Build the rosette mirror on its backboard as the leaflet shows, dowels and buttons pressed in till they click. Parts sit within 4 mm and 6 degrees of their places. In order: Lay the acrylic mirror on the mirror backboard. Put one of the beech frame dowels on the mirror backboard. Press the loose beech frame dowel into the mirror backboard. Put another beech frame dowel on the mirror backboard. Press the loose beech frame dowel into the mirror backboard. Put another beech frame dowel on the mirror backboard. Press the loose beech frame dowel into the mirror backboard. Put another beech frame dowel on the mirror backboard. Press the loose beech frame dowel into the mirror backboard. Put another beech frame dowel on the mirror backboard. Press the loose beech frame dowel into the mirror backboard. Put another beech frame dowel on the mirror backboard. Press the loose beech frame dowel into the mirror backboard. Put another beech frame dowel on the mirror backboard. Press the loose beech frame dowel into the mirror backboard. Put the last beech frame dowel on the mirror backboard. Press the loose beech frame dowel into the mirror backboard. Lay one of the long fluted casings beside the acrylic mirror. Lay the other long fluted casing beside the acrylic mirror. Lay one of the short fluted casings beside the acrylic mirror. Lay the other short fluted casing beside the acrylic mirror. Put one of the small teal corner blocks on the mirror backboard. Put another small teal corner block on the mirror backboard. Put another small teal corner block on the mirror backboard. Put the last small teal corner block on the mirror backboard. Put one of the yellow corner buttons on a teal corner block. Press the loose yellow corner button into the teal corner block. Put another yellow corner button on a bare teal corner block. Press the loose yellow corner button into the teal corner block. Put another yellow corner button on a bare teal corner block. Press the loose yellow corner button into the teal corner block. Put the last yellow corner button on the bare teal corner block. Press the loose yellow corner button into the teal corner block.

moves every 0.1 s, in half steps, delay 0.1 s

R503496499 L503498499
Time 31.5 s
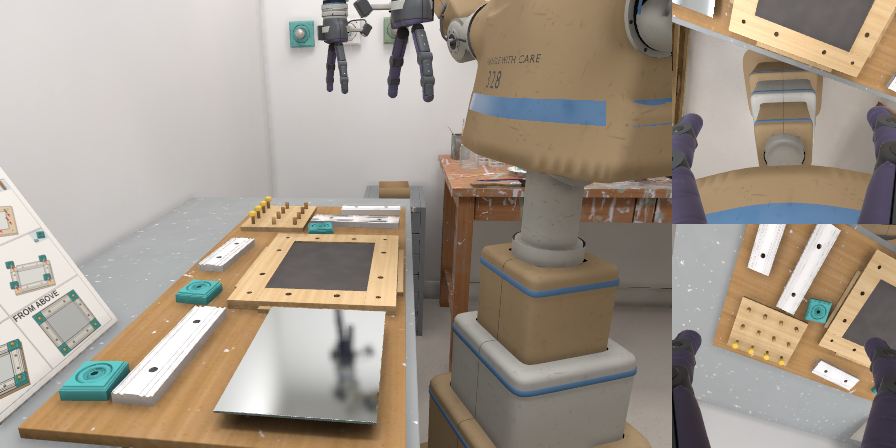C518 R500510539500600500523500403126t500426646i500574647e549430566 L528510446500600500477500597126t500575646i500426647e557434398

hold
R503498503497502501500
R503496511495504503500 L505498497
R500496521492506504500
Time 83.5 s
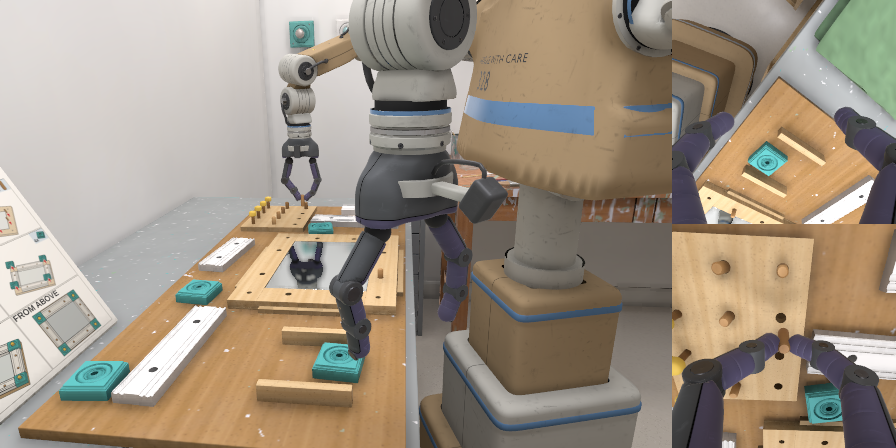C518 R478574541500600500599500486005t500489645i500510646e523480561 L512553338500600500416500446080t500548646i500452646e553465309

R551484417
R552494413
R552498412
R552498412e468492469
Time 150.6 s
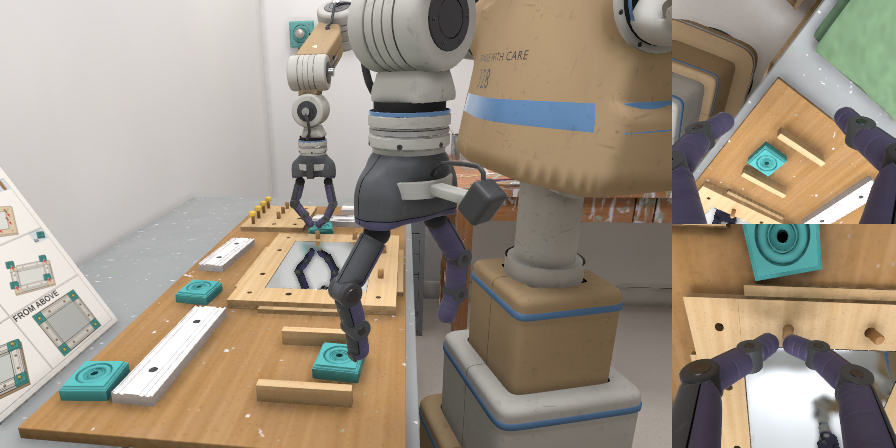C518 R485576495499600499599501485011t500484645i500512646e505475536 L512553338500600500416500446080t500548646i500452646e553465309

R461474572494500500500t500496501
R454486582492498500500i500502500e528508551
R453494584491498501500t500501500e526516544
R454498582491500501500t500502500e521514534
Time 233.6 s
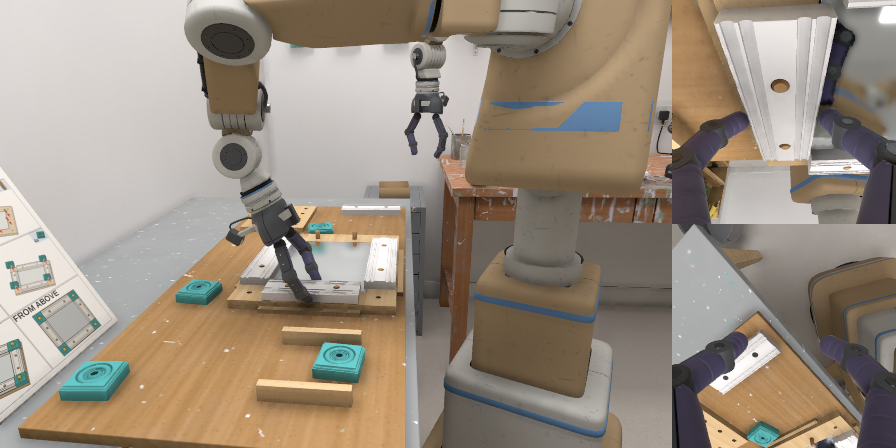C518 R557553560500600500565500424057t500463646i500536647e606463570 L487583424543590493515500599057t500537646i500464646e472484388

hold
R495502496499504502500t500495500i500505500 L501484498
R485506495497512503500 L499466496
R471514493496520505500 L494444492501500504500
R461520490495524509500 L485430487503500511500
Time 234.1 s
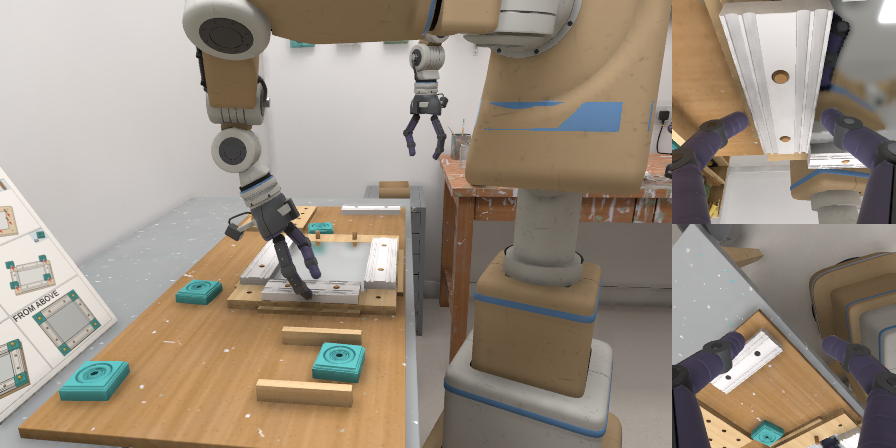C518 R555554559499600498560500420064t500459646i500540647e604465570 L486579424543590493515500599057t500537646i500464646e472480386

R457524489495530511500 L469426478504500520500
R453524490495532511500 L458430468504500528500
R451526489494532513500 L450436464503500532500
R452526487496532513500 L450446464503500530500
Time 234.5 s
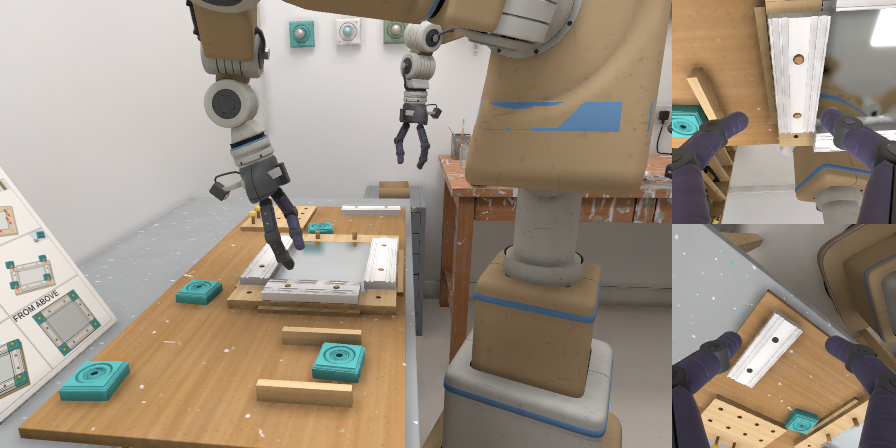C518 R546559558492600496544500410066t500458646i500541647e600468570 L479565420529596496515499599057t500537646i500464646e473470376

R451526489498534514500 L454454467503500530500
R454526488498532514500 L459460471502502528500
R454528488498532514500 L471470479502502520500
R453532490498532514500 L481480486502500513500
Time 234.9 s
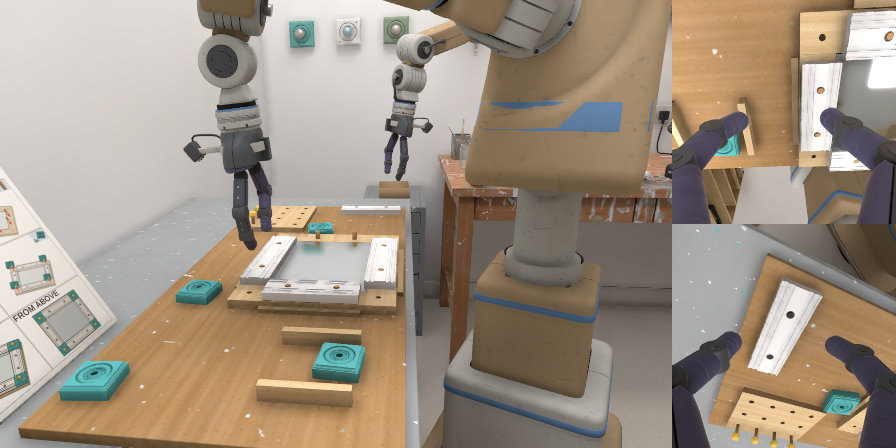C518 R533566555481598497517500402066t500458646i500541647e594476569 L467554412505600500516500599057t500537646i500464646e477463364

R455532490500532513500 L490490493500500508500
R459532490501528511500 L499494497
R471532491501520511500
R485526495500512506500
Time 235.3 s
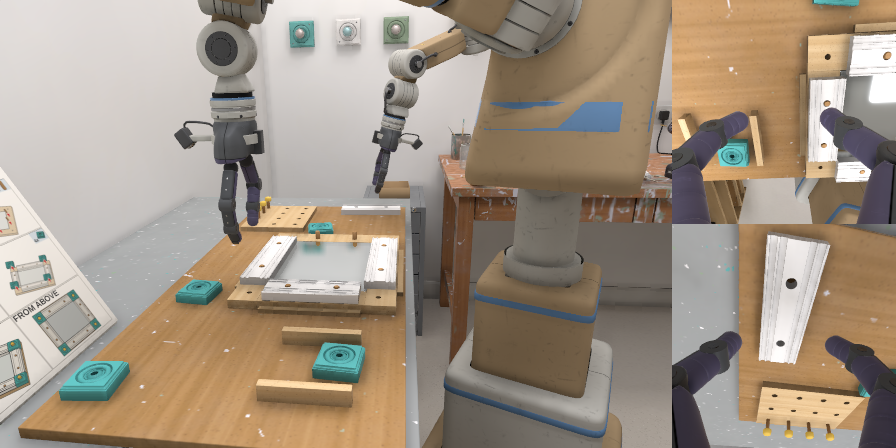C518 R523574553473596501495500400066t500458646i500541647e588482567 L465553411500600500516500599057t500537646i500464646e478462363

R495514496501506504500
hold
hold
hold
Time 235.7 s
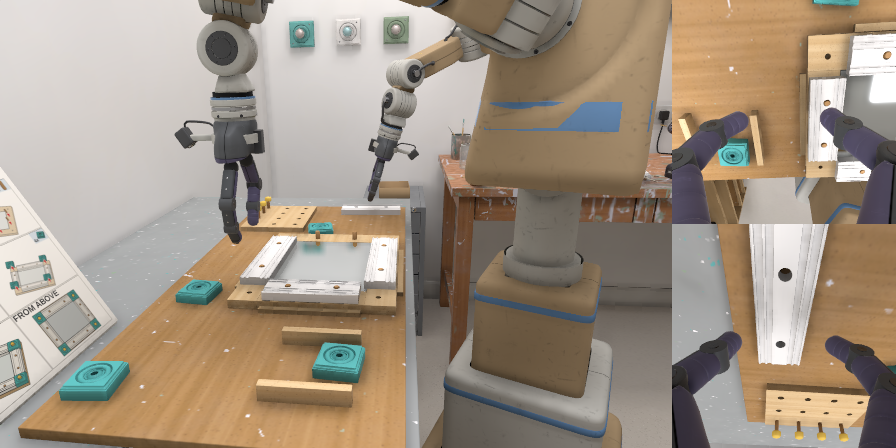C518 R521577553470596503491500400066t500458646i500541647e587484567 L465552411500600500516500599057t500537646i500464646e478462363

hold
hold
R504496501 L502498501
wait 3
R502508501498502499500e489498495
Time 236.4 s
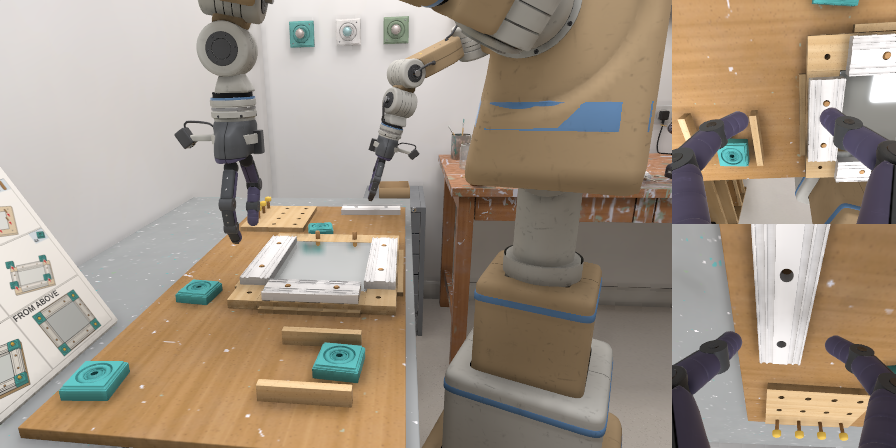C518 R521577553470595503491500400066t500458646i500541647e588484567 L465553411500600500516500599057t500537646i500464646e478462363

R502518501498504499500e489508495
R502530501500504500500
R504540501
R502534501
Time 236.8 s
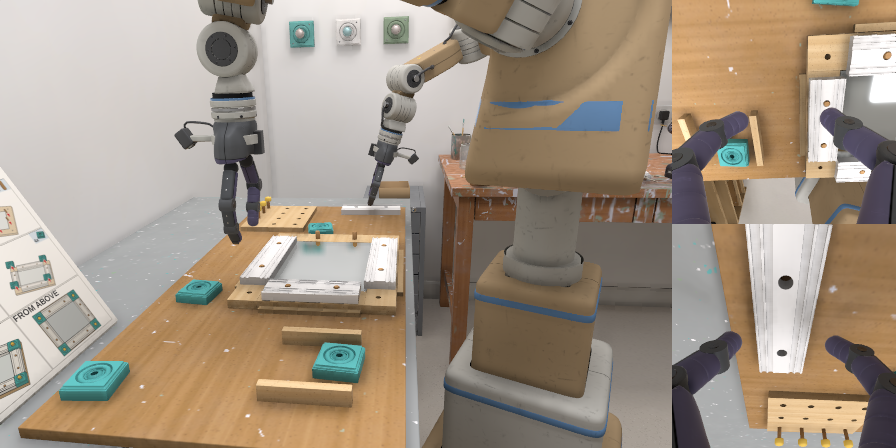C518 R521582553471596503489500401066t500458646i500541647e586487566 L465553411500600500516500599057t500537646i500464646e478462363

R503522499
R503510499
hold
R503498499
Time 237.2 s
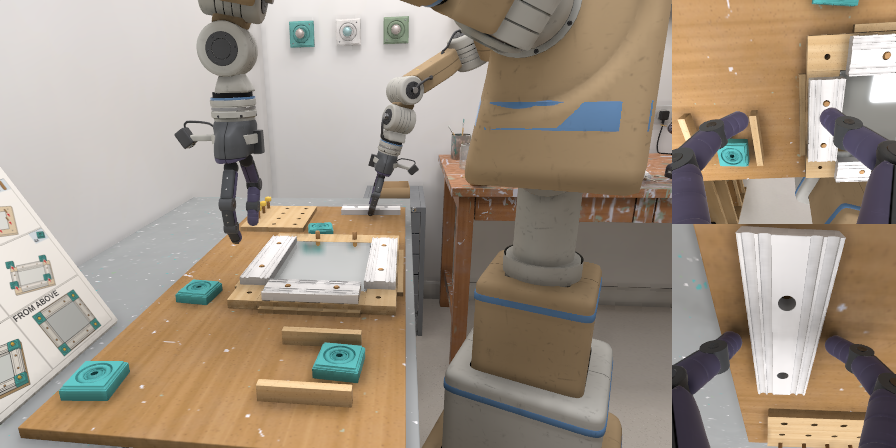C518 R521587553471596503489500401066t500458646i500541647e586489566 L465553411500600500516500599057t500537646i500464646e478462363

Rt500505500i500495500
hold
Rt500505500i500495500
Rt500505500i500495500
Rt500505500i500495500
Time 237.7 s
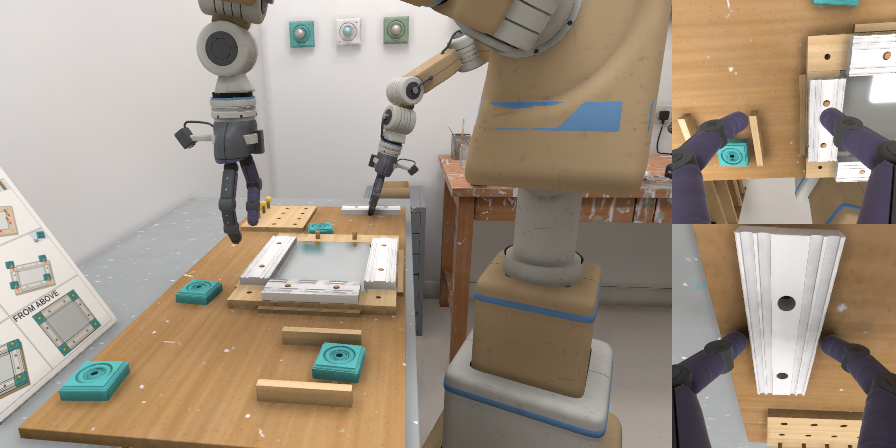C518 R521587553471596503489500401058t500463646i500537647e586490566 L465553411500600500516500599057t500537646i500464646e478462363

Rt500505500i500495500
Rt500505500i500495500
Rt500501500i500498500
Rt500507499i500489498
Rt500513497i500480495
Rt500517495i500474492
Rt500517495
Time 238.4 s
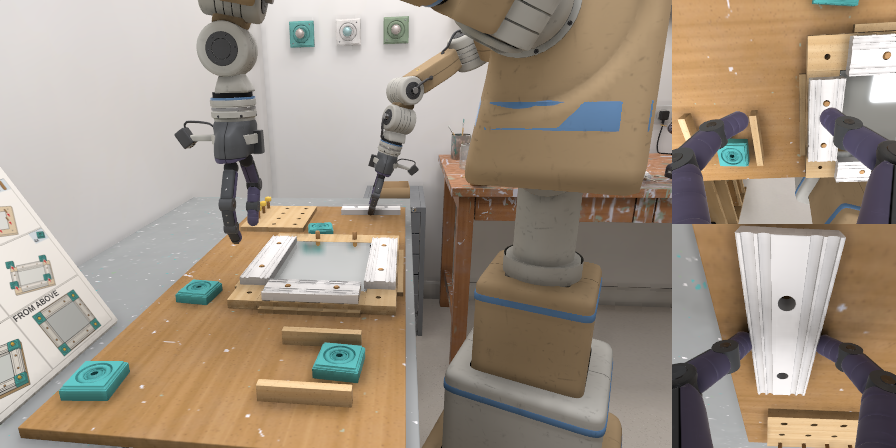C518 R521587553471596503489500401046t500469646i500531646e586490566 L465553411500600500516500599057t500537646i500464646e478462363

Rt500518495i500474492
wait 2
R503494499
R502488501
R502484501
R501476498
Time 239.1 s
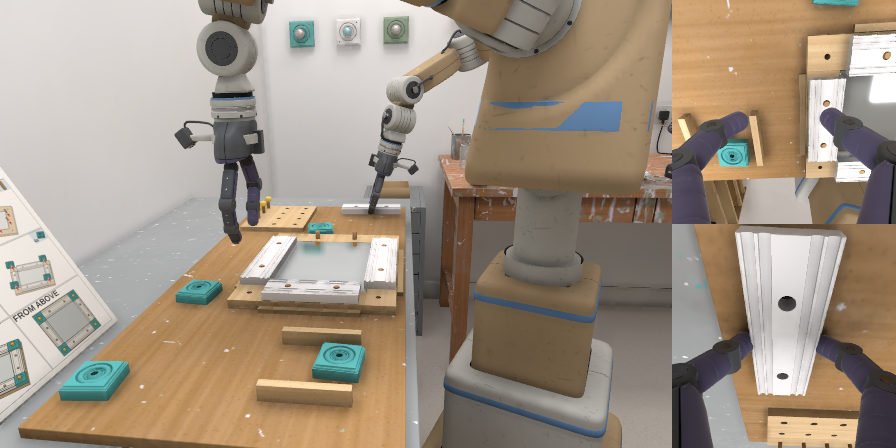C518 R521586553471596503489500401046t500469646i500531646e586489566 L465553411500600500516500599057t500537646i500464646e478462363

R499452491
R494434479
R484436455
R475450432500502500500e452470473 Le498502506
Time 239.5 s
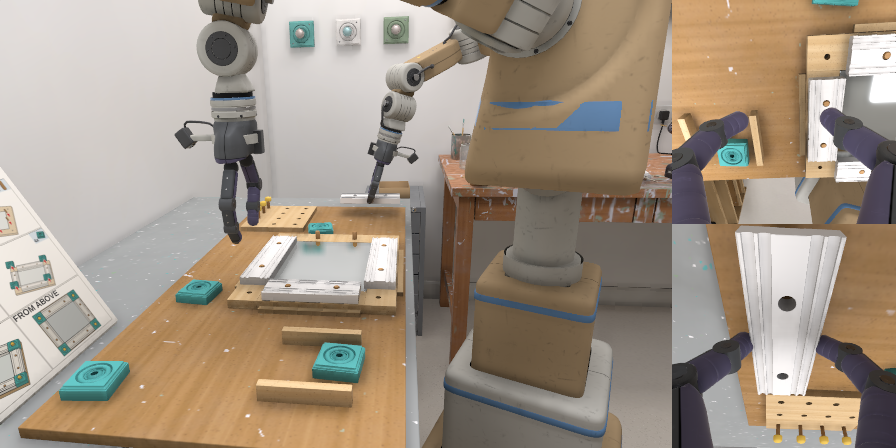C518 R520577551470595503489500401046t500469646i500531646e586484566 L465553411500600500516500599057t500537646i500464646e478462363

R469468417e437478460 Le500494506
R468486415501502498500 L503498499
R466494412
R465496410
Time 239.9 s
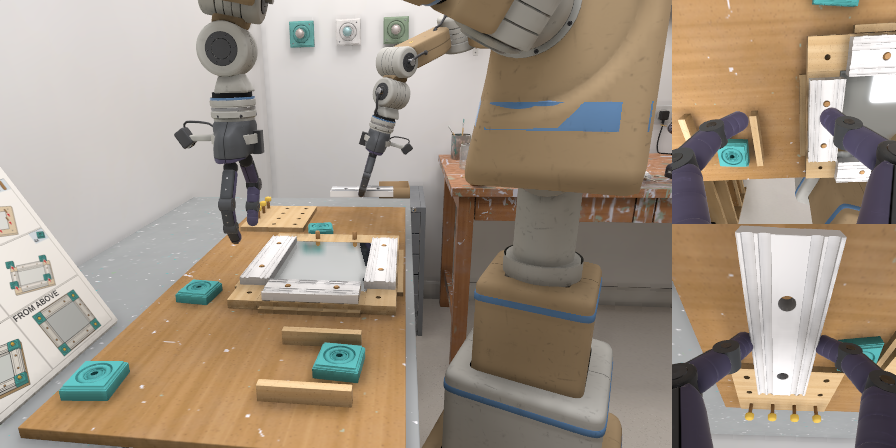C518 R513570532471596504487500401046t500469646i500531646e571480556 L465553411500600500516500599057t500537646i500464646e478461363

R468498408499502502500
R469500411
R470506420
R475512432
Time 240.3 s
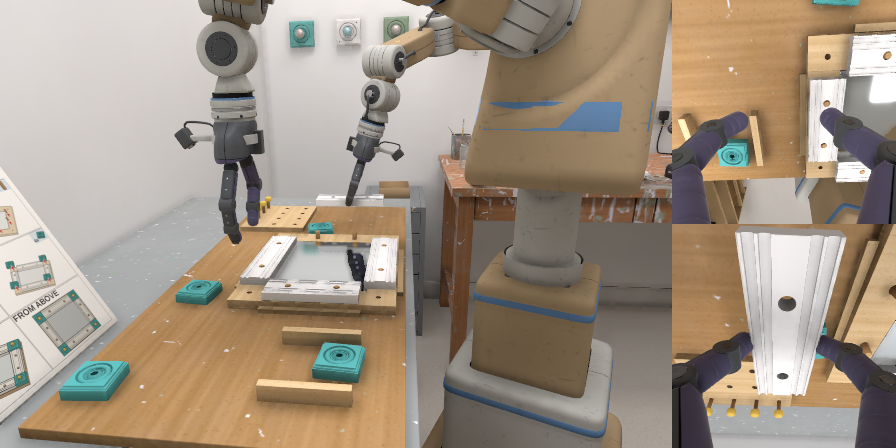C518 R505571515471596504486500401046t500469646i500531646e561481546 L465553411500600500516500599057t500537646i500464646e478461363

R485520454500502500500
R493520475
R500512492
hold
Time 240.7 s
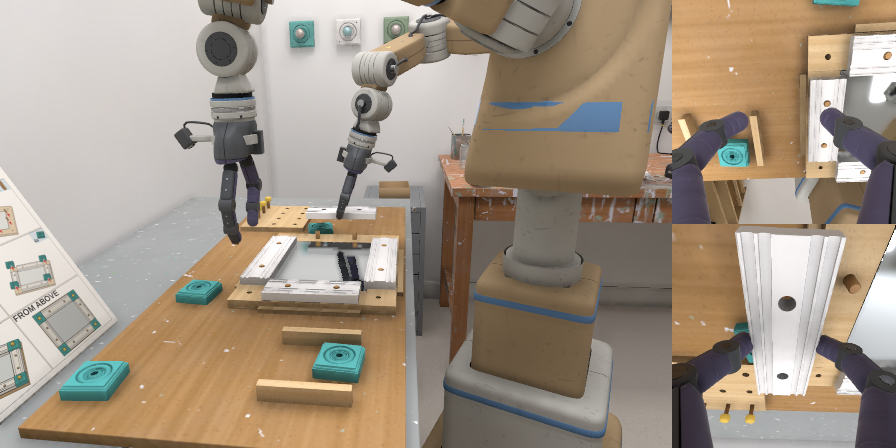C518 R501575504471596505485500401046t500469646i500531646e555485536 L465553411500600500516500599057t500537646i500464646e478461364

hold
R502496501
Re499494497
hold
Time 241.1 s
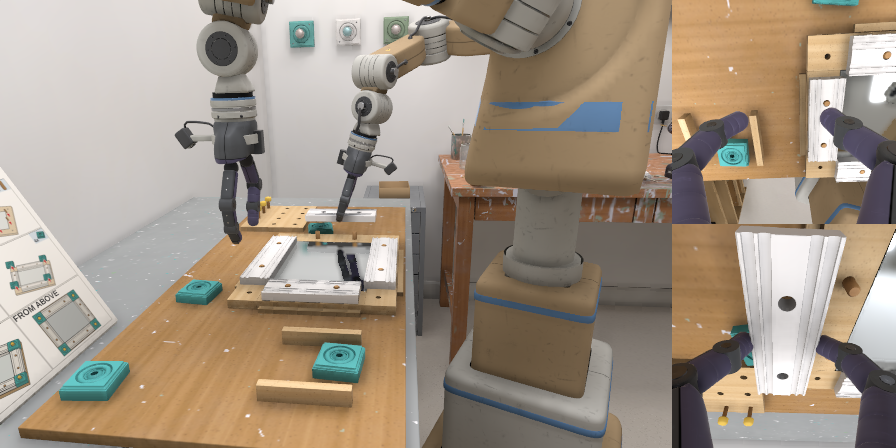C518 R501576504471596504485500401046t500469646i500531646e555486536 L465553411500600500516500599057t500537646i500464646e478461363

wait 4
R504498501
hold
hold
R504496501
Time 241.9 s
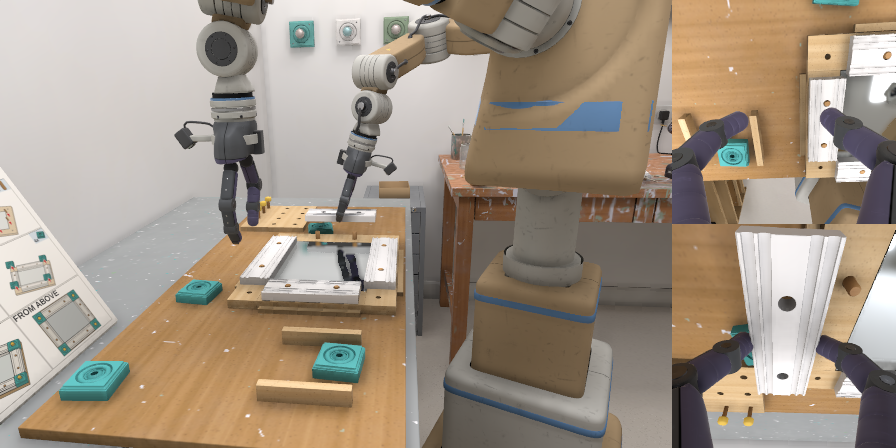C518 R501576504471596504485500401046t500469646i500531646e555485536 L465553411500600500516500599057t500537646i500464646e478461363

hold
R502496494
R499498483
R495498467
R492500451
R491502449499500502500
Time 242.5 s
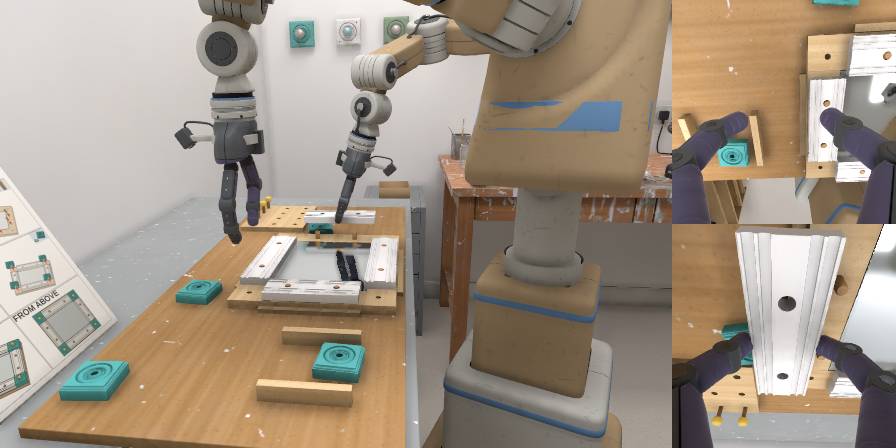C518 R500576499471596504485500401046t500469646i500531646e552486530 L465553411500600500516500599057t500537646i500464646e478461363

R495504461
R500506479
R500506492
R503508499
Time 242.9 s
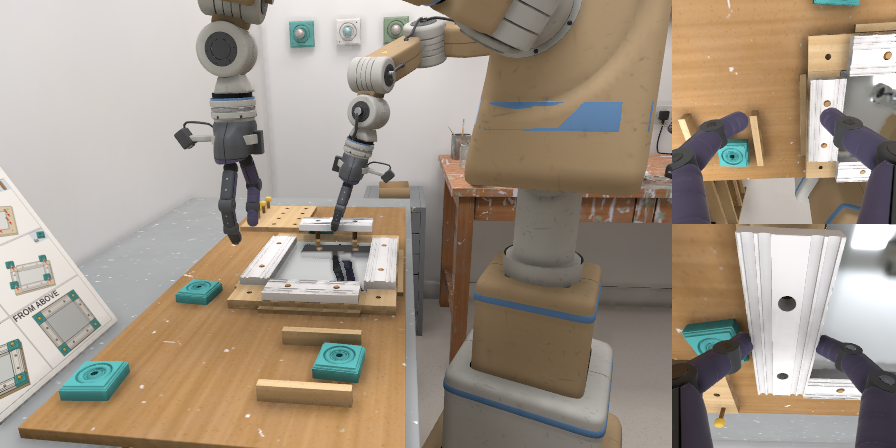C518 R498577492471596504485500401046t500469646i500531646e550488526 L465553411500600500516500599057t500537646i500464646e478461364

R504510501
R502512501
R502512501
R504512501
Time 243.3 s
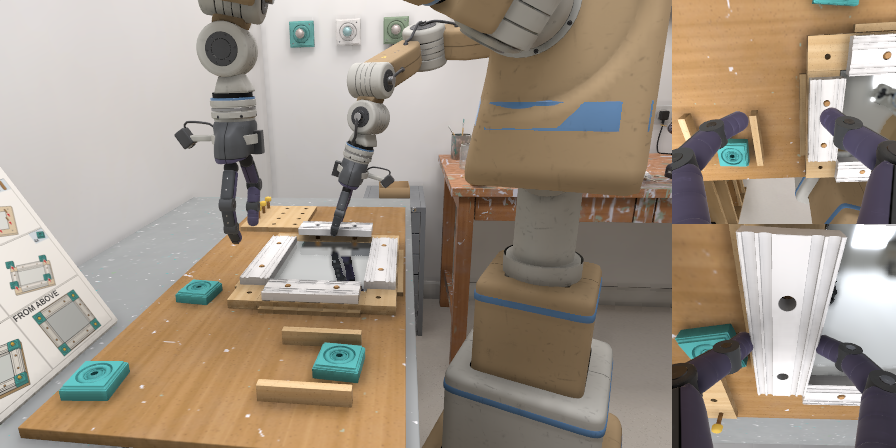C518 R498580492471595504485500401046t500469646i500531646e550489525 L465553411500600500516500599057t500537646i500464646e478461364

R504512501
R504508501t500509498i500486497
Rt500499500i500499500
Rt500498500i500502500
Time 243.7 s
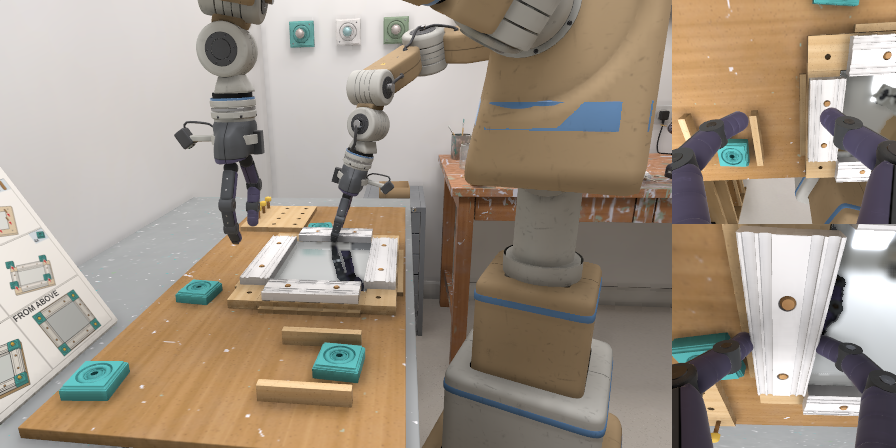C518 R498583491471595504485500401046t500469646i500532646e550491525 L465553411500600500516500599057t500537646i500464646e478461364

Rt500496500i500504500
Rt500496500i500504500
hold
hold
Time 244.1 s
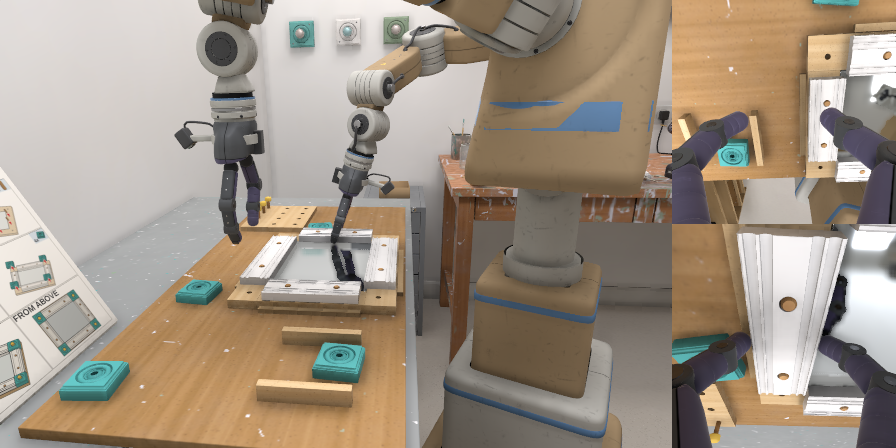C518 R498583492471595504485500401054t500465646i500535647e550492525 L465553411500600500516500599057t500537646i500464646e478461364

Rt500499500
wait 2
R504480501 L499498504501494498500t500508500i500492500
R505460504 L496502507499488496500
R517442518499500497500 L490506512500480494500t500506500
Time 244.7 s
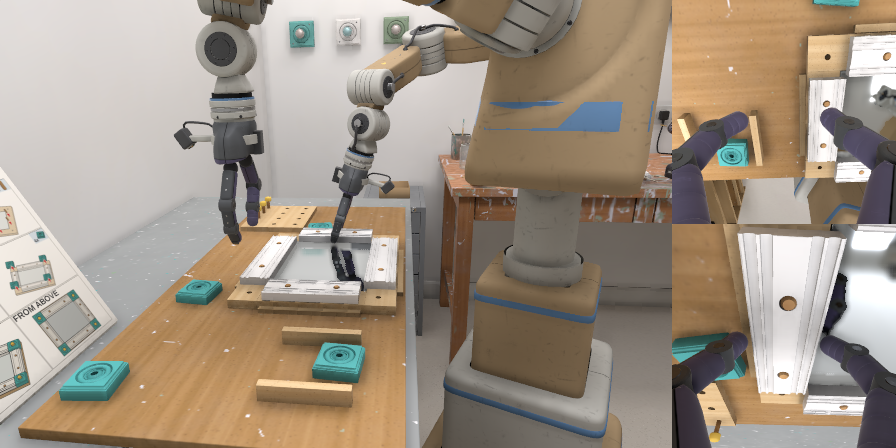C518 R498581492470595504485500401057t500463646i500537647e550489526 L464553411501600500513500599064t500541646i500460647e477462365

R531432535499500496500e513446540 L485510514500474494500
R548442555500500494500 L485512516500470492500i500499500
R564456572499500489500 L482512517500468492500
R570468578498500487500 L482512517500466492500
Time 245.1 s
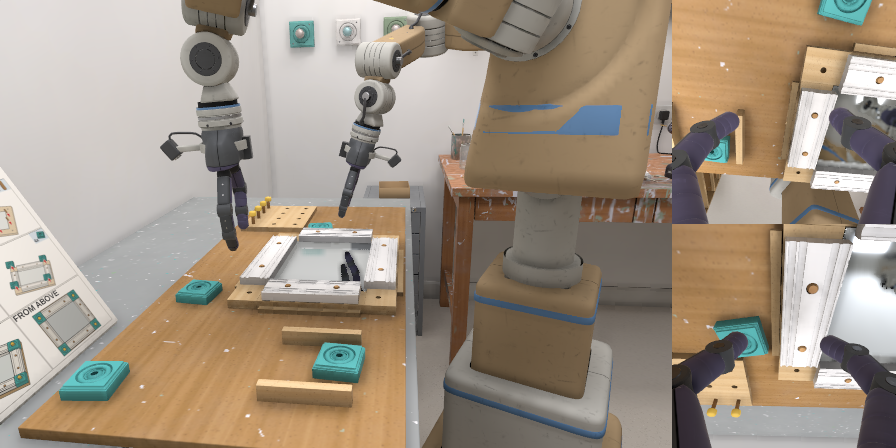C518 R504569499473596504485500401057t500463646i500537647e554481534 L461556414507600501495500600072t500544646i500456646e476464368

R571476581498500487500 L480512517503466490500
R571478581499500489500 L480512517503466490500
R571476581499500489500 L483512516502468492500
R575476584500500487500e569474561 L481514515504466493500
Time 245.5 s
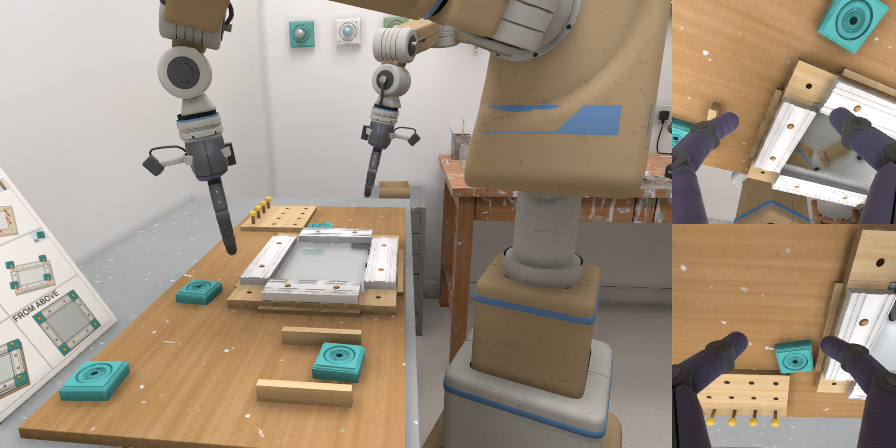C518 R521563518481598503485500401057t500463646i500537647e570475554 L456559419515599505467500594072t500544646i500456646e474469374

R573478583500500487500e569460548 L480514517506466494500
R571478581498500487500e571466543 L482514517507466492500
R571478581498500487500e572482539 L483514516507466492500
R573478583500500487500e575484536 L481512515506466494500
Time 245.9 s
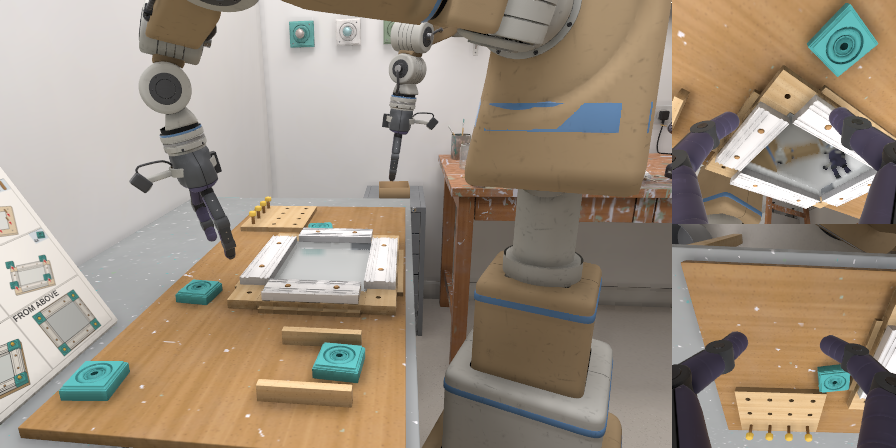C518 R534559533488599502485500401057t500463646i500537647e582470562 L452563422519597512446500584072t500544646i500456646e473473375

R570478578499500489500e570476524 L483512514506468494500
R565478574499500489500e564478518 L483514516508468494500
R560480569499500489500e553486512 L481516515508466494500
R547486552500500492500 L481516513508466494500
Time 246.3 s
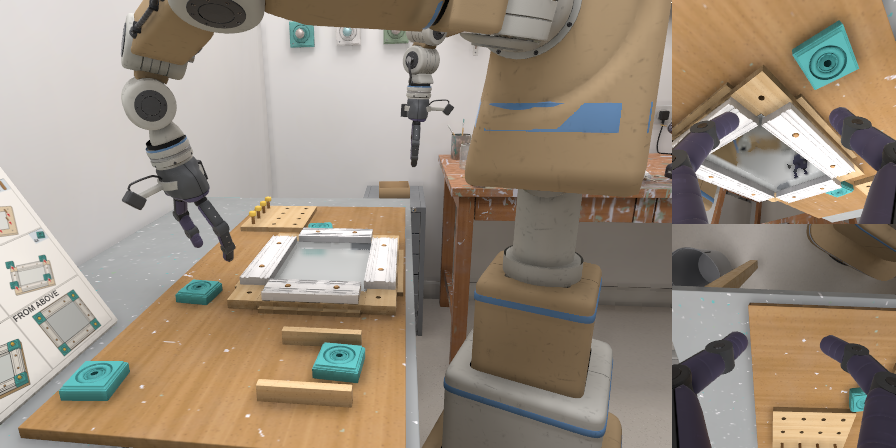C518 R551554553496600500486500401057t500463646i500537647e603465569 L447567426520595523425500566072t500544646i500456646e472479377

R533488535500500494500 L481516513508466494500
R517492518 L481518515509466497500
L483520516509466497500
R503498499 L484520512509468497500
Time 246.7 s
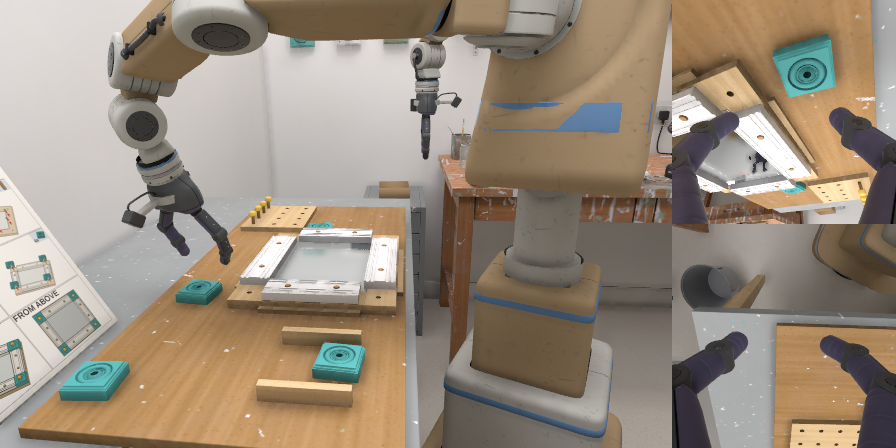C518 R557552559500600499486499401057t500463646i500537647e607464570 L443571430518593532412501547072t500544646i500456646e472484376

L484520510509470499500
L491520508508478500500
L496518505504486501500
L499508502502492501500
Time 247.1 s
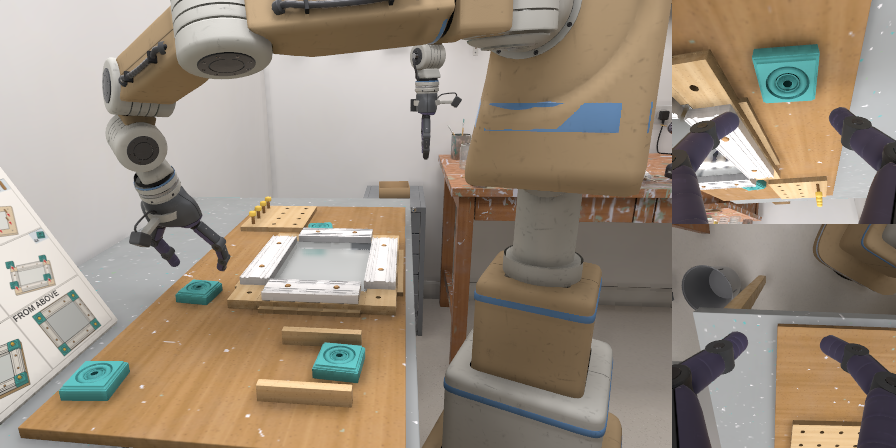C518 R557552559500600500486500401057t500463646i500537647e606464570 L439576433512590541404500527072t500544646i500456646e472489373

L502500501
L503498499
hold
hold
hold
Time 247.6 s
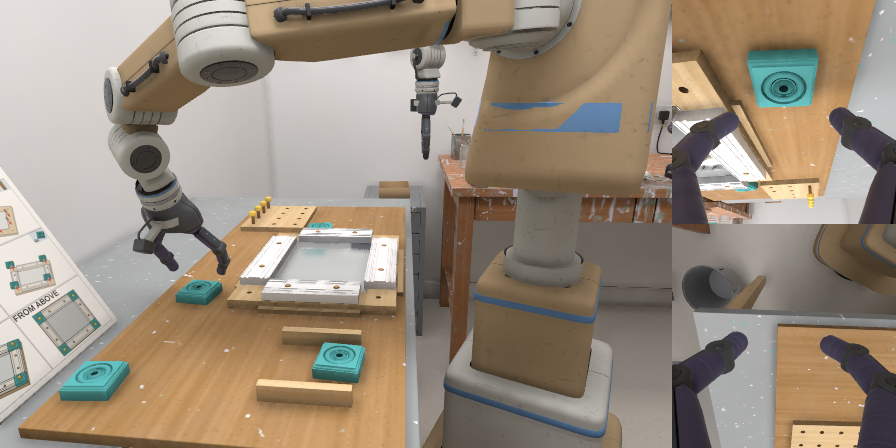C518 R557552559500600500486500401057t500463646i500537647e606464570 L438577433510590542403500524072t500544646i500456646e473491373

hold
hold
R501498496
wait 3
L503506499500502500500
L501516498
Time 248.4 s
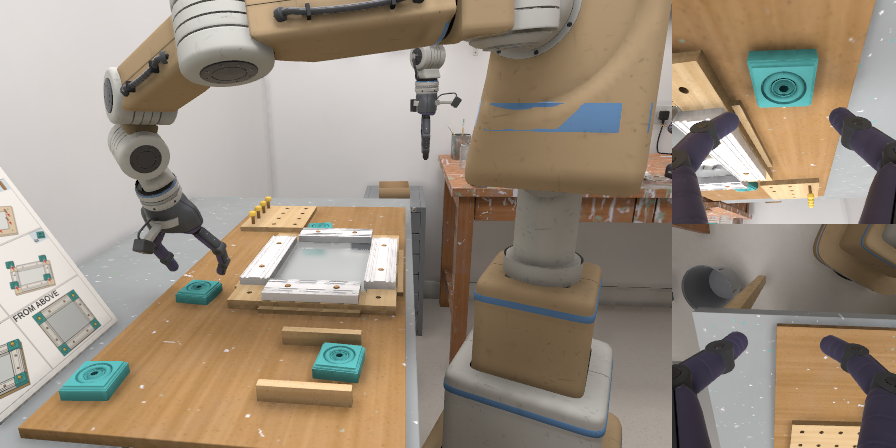C518 R557553559500600500486500401057t500463646i500537647e606464570 L438577433510590542403500524072t500544646i500456646e473491373

L501530498
L503536499
L504532499
L505522497
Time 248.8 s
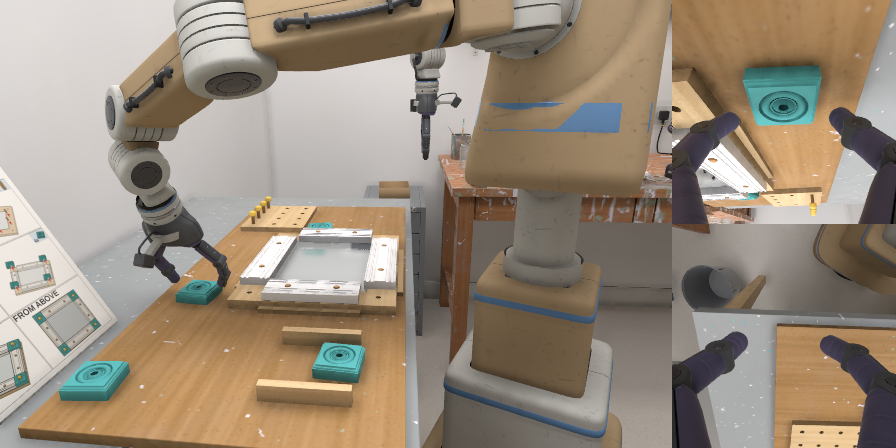C518 R557553559500600500486500401057t500463646i500537647e606464570 L438584433511590542403500525072t500544646i500456646e473494375

R503496499 L503508499
L503500499
hold
Lt500495500i500505500
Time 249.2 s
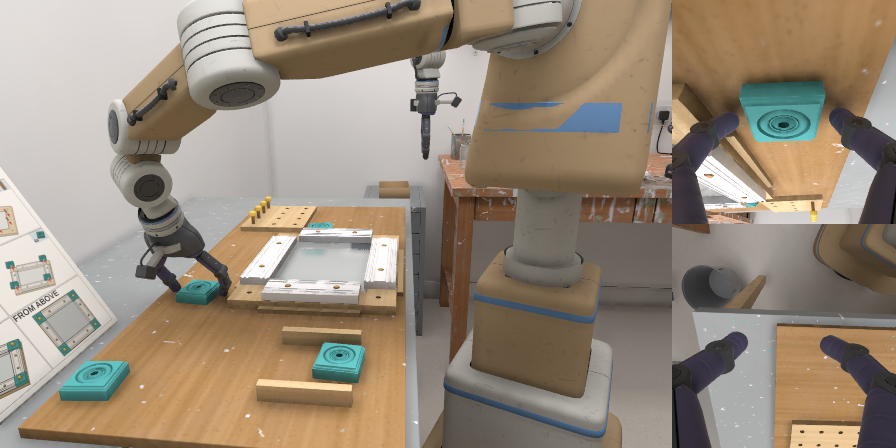C518 R557552559500600500486500401057t500463646i500537647e606464570 L438587433511590542403500525072t500544646i500456646e473496376

hold
Lt500495500i500505500
Lt500495500i500505500
Lt500495500i500505500
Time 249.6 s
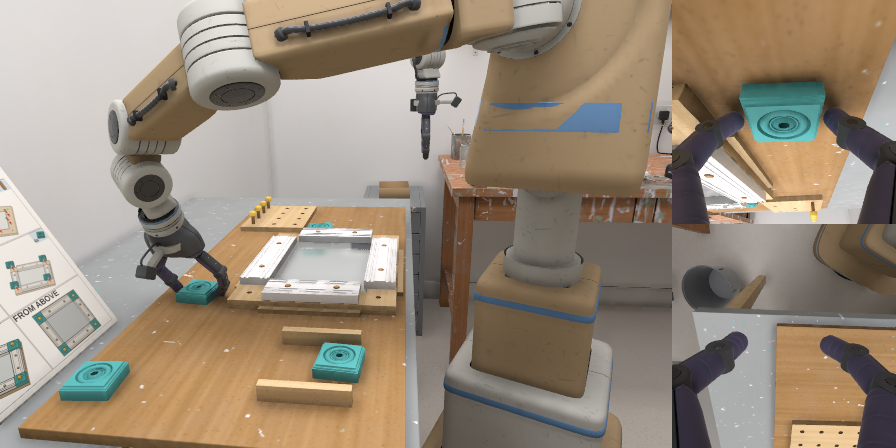C518 R557552559500600500486500401057t500463646i500537647e606464570 L438587433511590542403500525062t500539646i500461646e473496376

Lt500495500i500505500
Lt500495500i500505500
Lt500499500i500501500
Lt500495499i500509499
Lt500490498i500517497
Lt500486497i500521495
hold
Lt500485497i500521495
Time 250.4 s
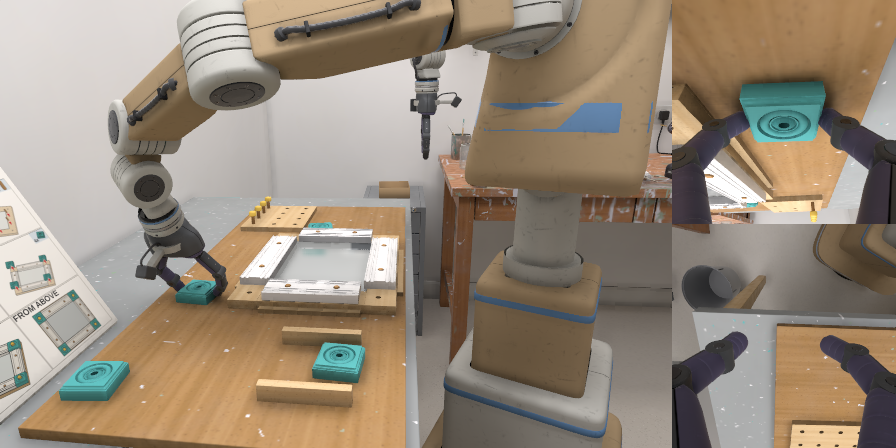C518 R557552559500600500486500401057t500463646i500537647e606464570 L438587433511590542403500525052t500534646i500466646e473496376

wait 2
L503494499
L503490499
L503484499
L506474502
L515452507
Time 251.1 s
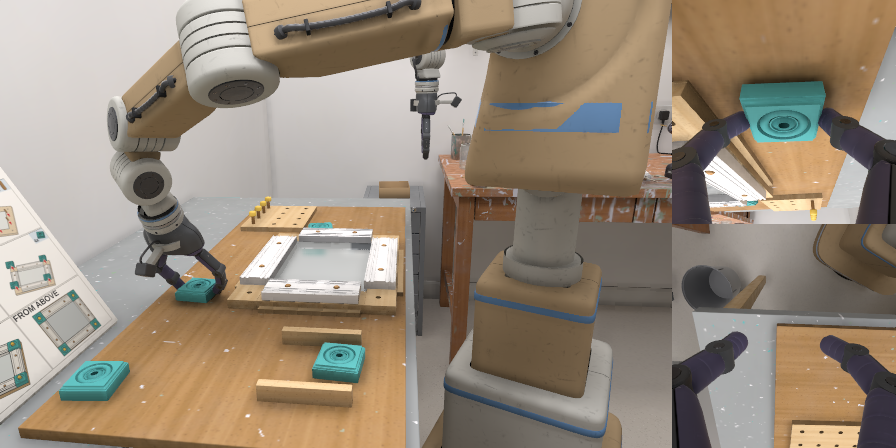C518 R557552559500600500486500401057t500463646i500537647e606464570 L438585433511590542403500525052t500534646i500466646e473495375

L529434513
L554440529
L575458542500498500500e501482482
L585478549e502490494
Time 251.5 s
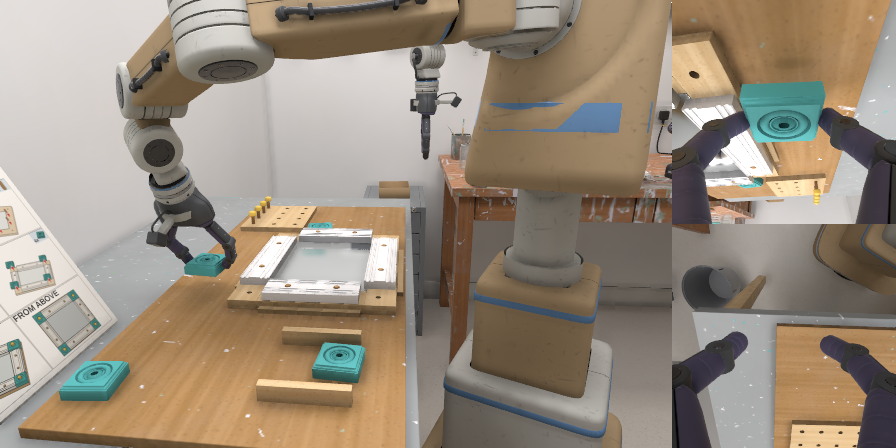C518 R557552559500600500486500401057t500463646i500537647e606464570 L444574437510590542403500524052t500534646i500466646e473490369

L588490552501498498500
L592496556501498498500
L590498553503496499500
L589496551
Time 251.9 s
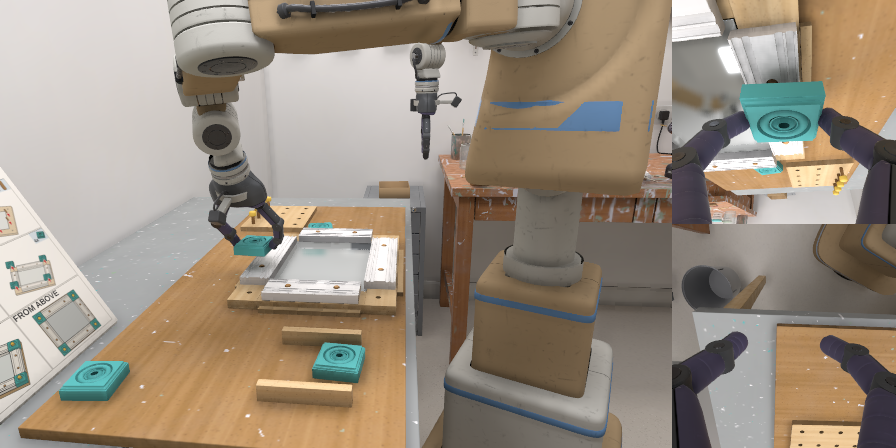C518 R557552559500600500486500401057t500463646i500537647e606464570 L464572448509590542402500522052t500534646i500466646e473489369

L589496551501498498500
L590498553
L589498551500498500500
L589496551e500506569
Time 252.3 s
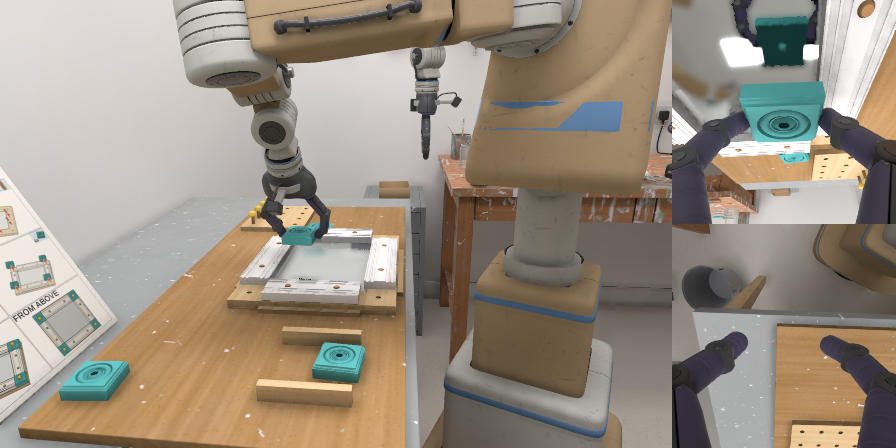C518 R557552559500600500486500401057t500463646i500537647e606464570 L483572460509590543402500520052t500534646i500466646e472492378

L589496551503498499500e506504577
L591498551501496498500
L589498551500496500500
L589498551
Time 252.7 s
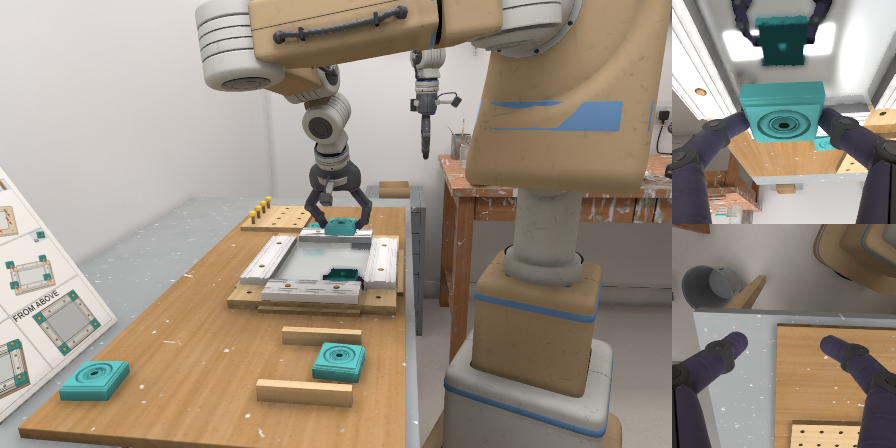C518 R557552559500600500486500401057t500463646i500537647e606464570 L502572471508590543402500518052t500534646i500466646e473494394

L589500551500498500500
L580506546
L573512541502498501500
L551520526
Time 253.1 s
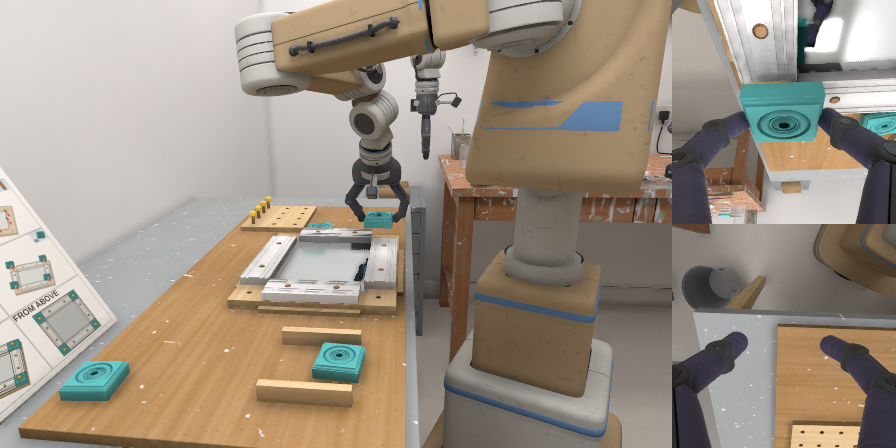C518 R557553559500600500486500401057t500463646i500537647e606464570 L521573482507590543401500516052t500534646i500466646e480496414

L526522512
L510512503
L503502497
hold
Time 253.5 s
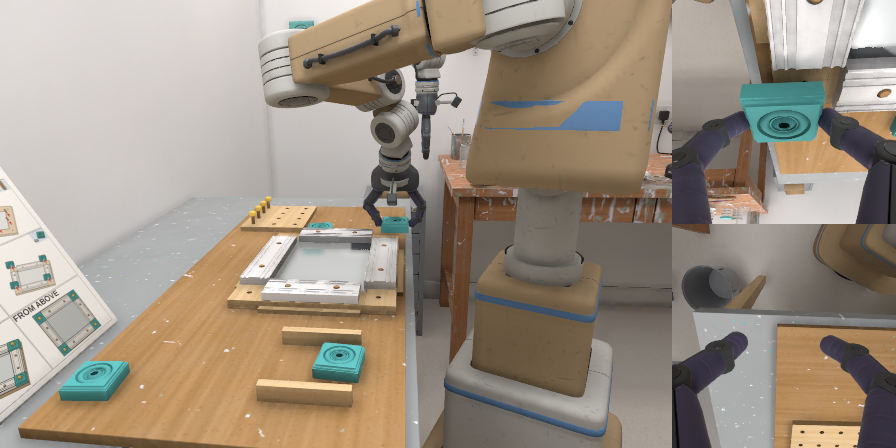C518 R557552559500600500486500401057t500463646i500537647e606464570 L529577487507590543401500515052t500534646i500466646e485501421

L501498498500498500500
hold
hold
L501496496
